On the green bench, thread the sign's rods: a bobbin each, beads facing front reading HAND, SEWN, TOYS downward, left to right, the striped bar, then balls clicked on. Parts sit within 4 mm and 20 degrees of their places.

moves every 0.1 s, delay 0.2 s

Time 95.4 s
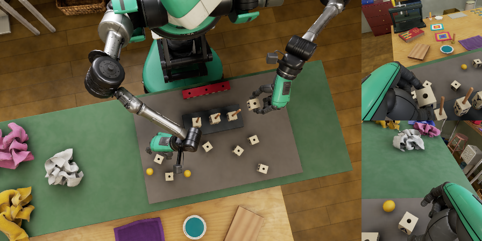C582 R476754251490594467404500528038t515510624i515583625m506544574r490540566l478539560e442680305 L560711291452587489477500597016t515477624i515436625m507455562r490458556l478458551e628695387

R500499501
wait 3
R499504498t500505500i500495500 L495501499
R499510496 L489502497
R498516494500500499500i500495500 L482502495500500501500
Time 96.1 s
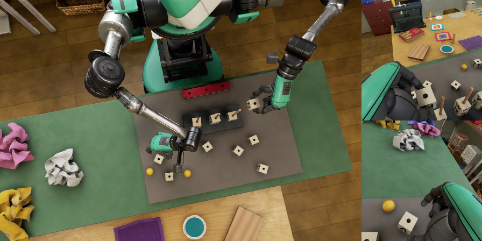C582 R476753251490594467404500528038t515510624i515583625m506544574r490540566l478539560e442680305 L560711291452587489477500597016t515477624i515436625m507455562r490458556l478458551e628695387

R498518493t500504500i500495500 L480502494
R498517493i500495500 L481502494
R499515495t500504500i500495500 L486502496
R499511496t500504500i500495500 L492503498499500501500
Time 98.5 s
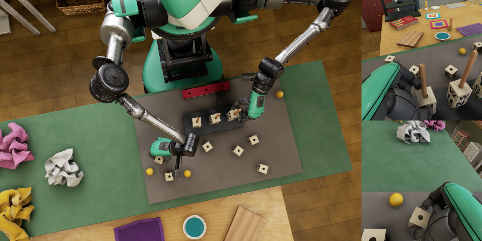C582 R475764247491594467404500528016t515524624i515566625m507544564r490541557l479540552e444686302 L550744288450586488477501597016t515477624i515436625m507455562r490458556l478458551e628700381

Rr500501499l500501499 L500501500
hold
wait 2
R500493501 Lt501494499i501506499
R502484502 L499501500t499500500i500501500
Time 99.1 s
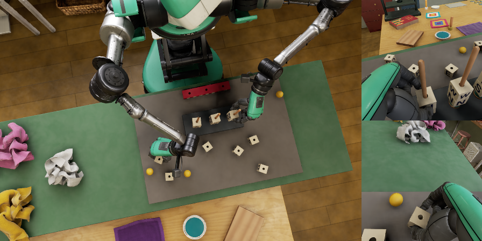C582 R475764247491594467404500528016t516524624i515566625m507545562r490542556l478541551e444686302 L550745288451586488477501597016t515477624i515436625m507455562r490458556l478458551e628700380

R506473505 Lt500501500i500499500
R510466508500499500500 Lt500501500i500498500
R516458512500496500500 Lt500502500i500498500
R521453516500493500500 Lt500503500i500497500
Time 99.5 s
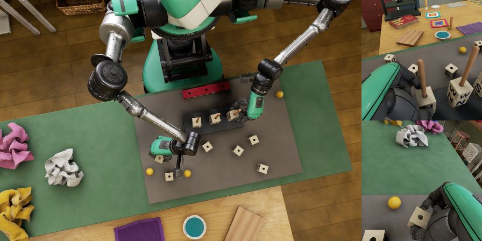C582 R477757248491594467404500528016t516524624i515566625m507545562r490542556l478541551e443684303 L550746288451586488477500597019t515479624i515434626m507455562r490458556l478458551e628700380

R525452519500490500500 Lt500508500i500490500m500501504r500500503l501502502
R526454521500488500500 L501499501t500512500i500485500m500501506r500501504l500501503
R529458523500488500500 L504497501t500509500i500487500m500500507r501503504l501502505
R531460524500487501500t500512498r500501500e511477515 L509493502t500504500m499500506r500501505l500501504
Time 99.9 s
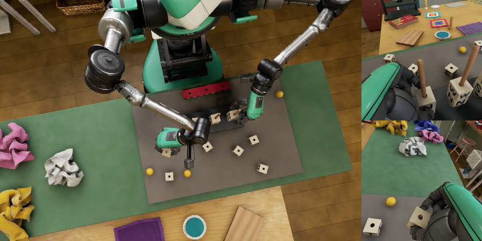C582 R486738254495594466402501518016t516524624i515566625m507545562r490542556l478541551e444675307 L550746288450586488477500597027t515484624i515427626m507456565r490458558l478459552e628700380

R534463526500487501500e517472520 L517489505m499500506
R536465527500487500500e519474520 L525485507500499500500r500499503l500500502
R538469529500487500500e518481517 L534480511500496500500m500500502r500500502
R538472530501487500500e518487514 L539477514500492500500r500500502l501500502
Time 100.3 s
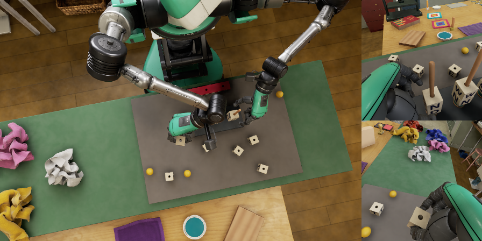C582 R499723264500594465400500500016t515524624i515566625m507545562r490543556l478541551e448665314 L555743289450586488477500597039t515490624i515417626m506456573r490459563l478460557e628701384

R539476530501487500500 L541474517500488499500
R541478531500487500500 L542473519500485499500r500500501
R543483532500487500500 L542473520501483500500
R544488533500487500500 L543473520501483500500
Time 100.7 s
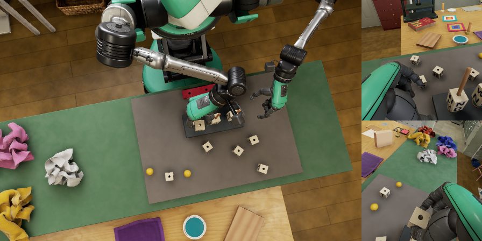C582 R515712276506594467402500481016t515524624i515566625m507545562r490543556l478541551e456659320 L571733295453586482465501594039t515490624i515417626m506456574r490459565l479460559e629708397

R543495532500489499500e527506502 L542472520501483500500
R541500530500491499500e527515495 L542472519500482499500
R535505526500494499500e527515496 L541473518500483499500
R529506521500496500500e525510503 L539475517500485500500
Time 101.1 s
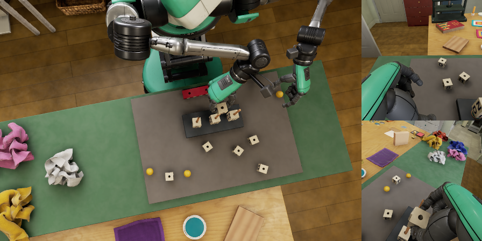C582 R530708288511594468406500467016t515524624i515566625m507545562r490543556l478541551e466658324 L586724302457586473447500585039t515490624i515417626m506456574r490459566l479460559e628714408

R522505516 L533478515500488500500
R515505511 L527482513501492500500
R507503506 L520486509
R502501502500499499500 L514491506
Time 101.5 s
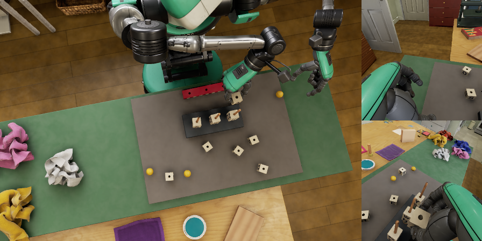C582 R544710298513594468408500461016t515524624i515566625m507545562r490543556l478541551e476663324 L603713309464586464429500571039t515490624i515417626m506456574r490459566l479460559e626718413

L507495503
hold
hold
hold
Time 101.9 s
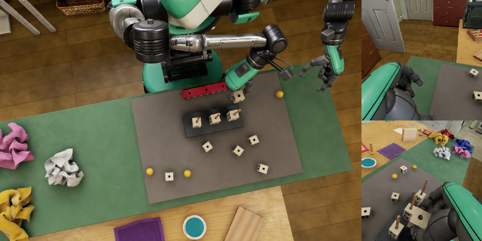C582 R545710299514594468408500460016t515524624i515566625m507545562r490543556l478541551e478663325 L608710311465586464428500569039t515490624i515417626m506456574r490459566l479460559e626718414

hold
hold
R499500500
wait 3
R501501495500501500500
R503502489500502500500
R506503483501504500500
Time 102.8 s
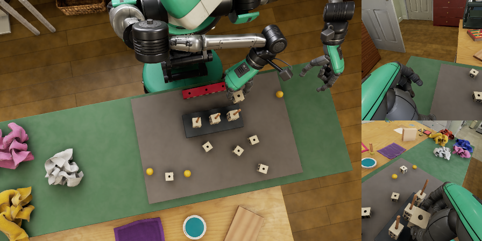C582 R545711299514594468408500460016t515524624i515566625m507545562r490543556l478541551e478663324 L608710311465586464428500569039t515490624i515417626m506456574r490459566l479460559e626718414

R507503480501504500500
R506503481501504500500
R504503486
R502503492e504508495
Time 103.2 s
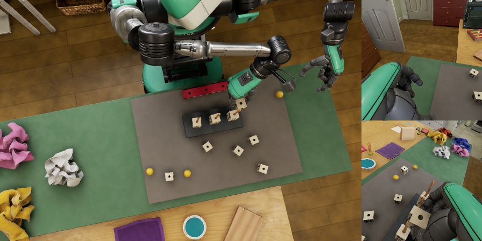C582 R547712292512594469406501465016t515524624i515566625m507545562r490543556l478541551e481666324 L608710311465586464428500569039t515490624i515417626m506456574r490459566l479460559e626718414

R501504497
R500505500
R500506501
R500506500500501500500
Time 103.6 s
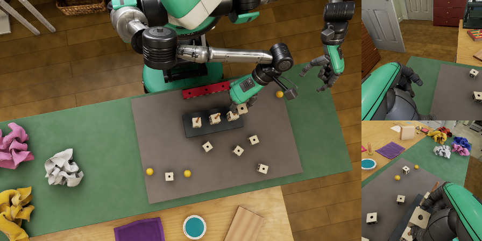C582 R548714289512594469406501466016t515524624i515566625m507545562r490543556l478541551e483669323 L608710311465586464428500569039t515490624i515417626m506456574r490459566l479460559e626718414

R500507500
R499509500
R499511500499500500500e499508493
R499513501495500498500e496509490
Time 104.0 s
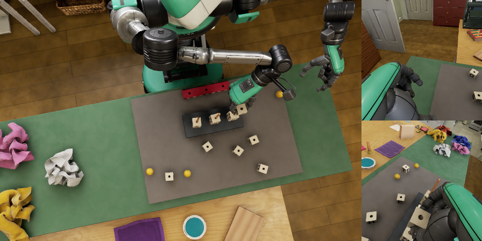C582 R548716289512594469406501467016t515524624i515565625m507545562r490543556l478541551e483670322 L608710311465586464428500569039t515490624i515417626m506456574r490459566l479460559e626718414

R499516502491500496500
R498517502488500496500
R498517502488500496500e496505494
R499517501492500498500e497512491
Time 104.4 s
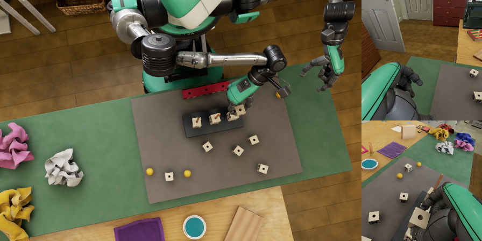C582 R548721289514592463406501467016t515524625i515565625m507545562r490543556l478541551e482672319 L608710311465586464428500569039t515490624i515417626m506456574r490459566l479460559e626718414

R499518500e500516490
R499519499t502513497i501490497e501518490
R499521499e501519490
R499519499e501516492
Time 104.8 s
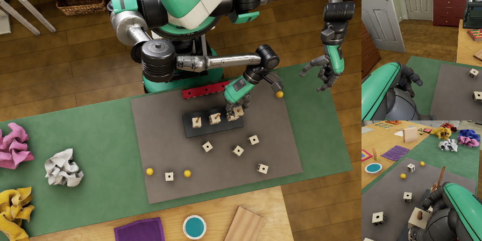C582 R548729289517586453406501466017t515523625i515565625m507545562r490543556l478541551e481676316 L608710311465586464428500569039t515490624i515417626m506456574r490459566l479460559e626718414

R499516500
R499511500
R499509500
hold
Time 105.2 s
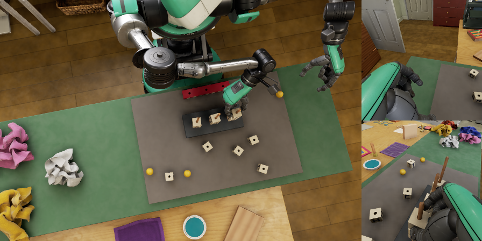C582 R548736289517586453406501466017t515523625i515564625m507545562r490543556l478541551e482682313 L608710311465586464428500569039t515490624i515417626m506456574r490459566l479460559e626718414

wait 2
R500501499t501507499i501496499
Rt499500500i500500501
Rt500499500i500501500
Rt500498500i500501500
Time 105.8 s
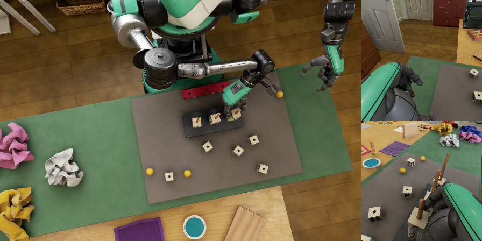C582 R548737289517586453406501466017t516523625i515564625m507545562r490543556l478541551e482683313 L608710311465586464428500569039t515490624i515417626m506456574r490459566l479460559e626718414

Rt500498500i500502500
Rt500498500i500503500
Rt500493500i500510500m500499504r500498503l500500502
R499499501t500489500i500515500m500498507r500497504l500499503
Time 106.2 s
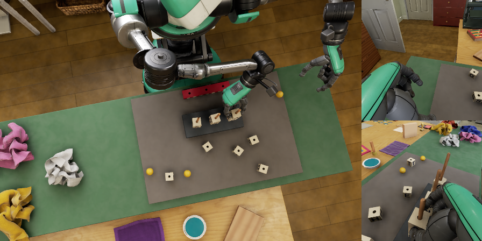C582 R548738289517587453406501466021t516520625i515566625m507545562r490543556l478541551e482683313 L608710311465586464428500569039t515490624i515417626m506456574r490459566l479460559e626718414

R498496505t500492500i500513500m500499508r500498506l501498506
R497491509m499500506r500500504
R496483512i500503500m499500505r500500503l500500503
R495476512500499500500r500500502l500500502
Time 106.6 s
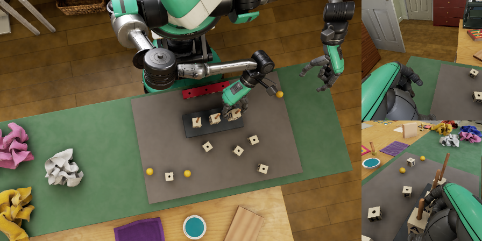C582 R547737289517587453406501466036t515511625i515580625m507543569r490540560l478540554e482683313 L608710311465586464428500569039t515490624i515417626m506456574r490459566l479460559e626718414

R498468504500495500500m500500502r500500502l500500502e490481505
R501464494500490500500r500500502
R503466486500485500500r500500502
R503472482500482500500
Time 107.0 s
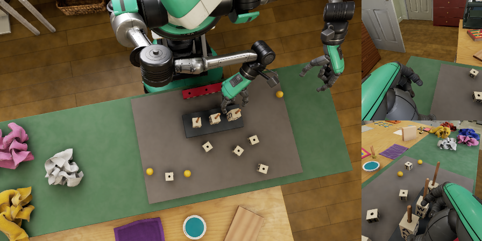C582 R546730293518586453406501465038t515510625i515583625m506543574r490540564l478540558e479678314 L608710311465586464428500569039t515490624i515417626m506456574r490459566l479460559e626718414

R503478480500480500500
R502483479500480500500e475488498
R499489478499480500500l501499501e473487499
R497495476499480500500e471493496
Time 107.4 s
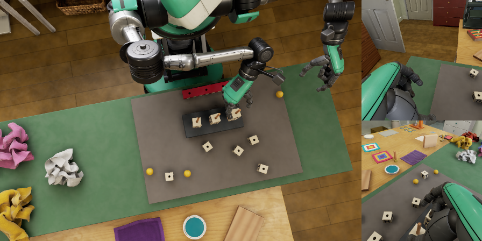C582 R548717287529587460418501443039t515510625i515583625m506544574r490540566l478540559e472672314 L608710311465586464428500569039t515490624i515417626m506456574r490459566l479460559e626718414

R495502476500480500500e468505489
R493508476500480500500e467514485
R491513478500480500500
R490516480499480500500
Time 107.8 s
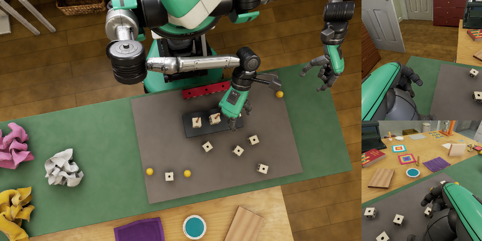C582 R548715278539587469437500422039t515510625i515583625m506544574r490540566l479539560e460670312 L608710311465586464428500569039t515490624i515417626m506456574r490459566l479460559e626718414

R490517482499480500500
R490518484500480500500
R490519484500480500500
R490519484500481499500
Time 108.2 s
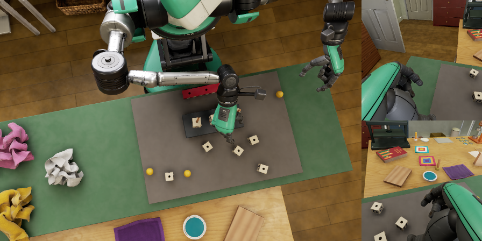C582 R545720271545587479458500409039t515510625i515583625m506544574r490540566l479539560e447676307 L608710311465586464428500569039t515490624i515417626m506456574r490459566l479460559e626718414

R489519485500481499500
R488518486500480500500
R487518487499480500500
R487518487499480500500
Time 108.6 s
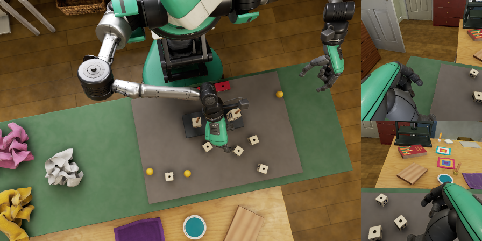C582 R541728264549587495488501401039t515510625i515583625m506544574r490540566l479539560e435684304 L608710311465586464428500569039t515490624i515417626m506456574r490459566l479460559e626718414

R486519487500480500500
R485518488500480500500
R483517490500480500500
R482517491499480500500
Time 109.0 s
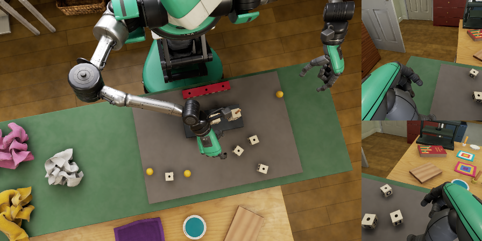C582 R536736259549587508516500401039t515510625i515583625m506544574r490540566l479539560e425692304 L608710311465586464428500569039t515490624i515417626m506456574r490459566l479460559e626718414

R479518492499481500500
R477520494500482500500
R476522495500485500500e485518505
R477524496500488500500e489515504
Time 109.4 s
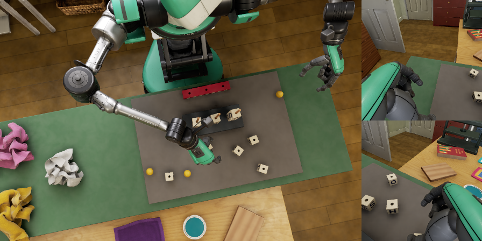C582 R528743256545587521543500410039t515510625i515583625m506544574r490540566l479539560e419700305 L608710311465586464428500569039t515490624i515417626m506456574r490459566l479460559e626718414

R484522498500493500500e492512503
R491517499
R497509500 L500500500
hold
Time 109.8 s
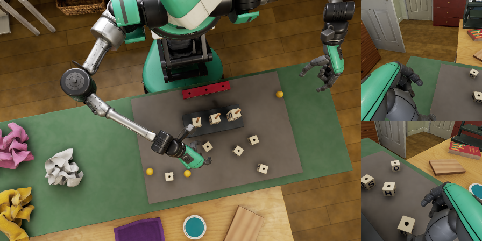C582 R520752255541587529557500418039t515510625i515583625m506544574r490540566l479539560e414706307 L608710311465586464428500569039t515490624i515417626m506456574r490459566l479460559e626718414

R500500501
hold
hold
R503504503499499500500t500503500i500495500
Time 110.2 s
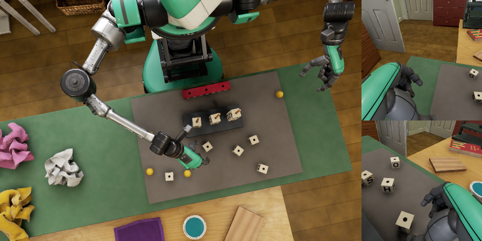C582 R519755255541587529557500418039t515510625i515583625m506544574r490540566l479539560e413707307 L608710311465586464428500569039t515490624i515417626m506456574r490459566l479460559e626718414

R507508505
R510513507t500503500i500495500
R510515507t500503500i500495500
R509517507t500503500i500495500
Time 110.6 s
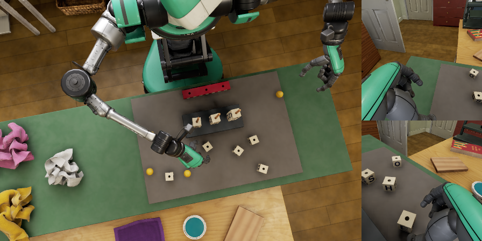C582 R520757256540587529558500419035t515512625i515579625m506544574r490540566l479539560e414708306 L608710311465586464428500569039t515490624i515417626m506456574r490459566l479460559e626718414

R508515506t500504500i500495500
R506511504t500504500i500495500
R503506503t500505500i500495500
R501502501t500505500i500494500
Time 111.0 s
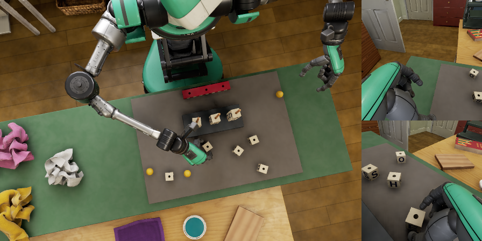C582 R524763258540587529558500419029t515515625i515574626m506544574r490540566l479539560e416710305 L608710311465586464428500569039t515490624i515417626m506456574r490459566l479460559e626718414

Rt500505500i500494500
Rt500506500i500494500
R500500500500499500500t499506500i500494500
Rt500502499i500498499
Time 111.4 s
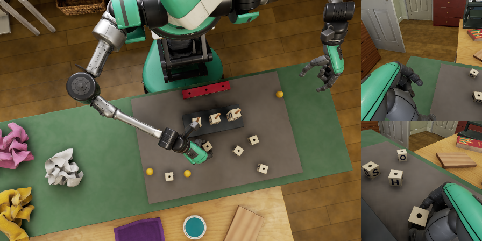C582 R525765259540587528558499419020t516521625i515568626m506544574r490540566l479539560e416710305 L608710311465586464428500569039t515490624i515417626m506456574r490459566l479460559e626718414

Rt500506498i501493498m500500499r500500499l500501499
R500500501t500510498i501489497m500500497r500500497l500500497
Rt501513498i502488497
Rm500500497r500500497l501500497
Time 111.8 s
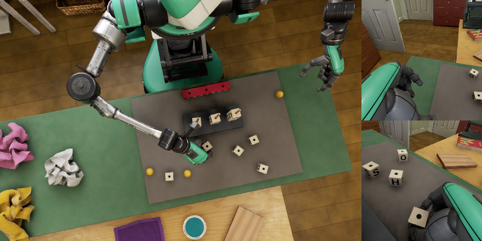C582 R525765259540587529559499419017t515522625i515566626m506544574r490540566l479539560e416711305 L608710311465586464428500569039t515490624i515417626m506456574r490459566l479460559e626718414

R500496500t501513497m500500497r500500497l501501497 L499501497
R500489500m500500497r500500497 L497505492500499500500
R500478500500502500500m500500497r500500497l500500498 L494510484
R500467501500505500500m500500497r500500497l500500498 L491515476500498500500
